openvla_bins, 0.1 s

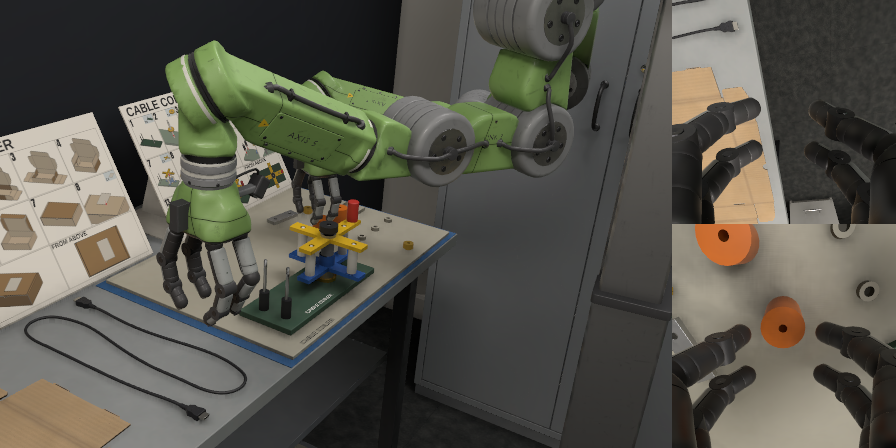R -45 -27 1691, -7 91 41, 49 39 -78, 47, tips 18 -31 147, 18 31 147, -18 31 146, -18 -31 146. L -148 88 926, -7 91 41, 76 32 -56, 35, tips 18 25 147, 18 -25 147, -18 -25 147, -18 25 147. Base. Camera 737, 7 -91 -41

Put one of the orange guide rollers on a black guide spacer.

128 134 131 128 128 128 95 128 128 128 128 128 128 128 128 128 128 128 128 128 128 128 128 128 128 71 128 128 128 128 128 128 128 128 128 128 128 128 128 128 128
